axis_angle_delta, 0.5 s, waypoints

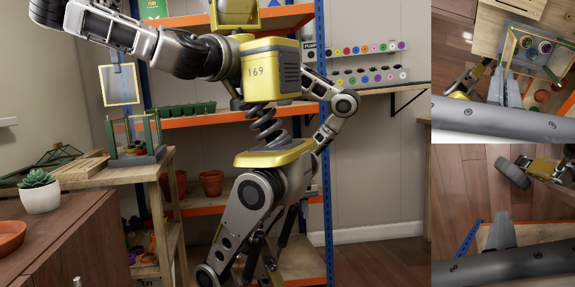R -24 -270 528, -9 11 -99, 64 77 3, 0. L 342 226 1142, 0 1 -100, 68 -74 0, 2. Base. Camera -469 763 1033, 63 -76 -17, -77 -62 -10

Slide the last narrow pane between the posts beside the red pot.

right position: 0.0 0.0 0.0; gripper: 0.0
left position: 0.2 -0.8 -10.7; rotation: -0.19 0.05 -0.98 2.6; gripper: 0.0
base: 0.0 0.0 0.0
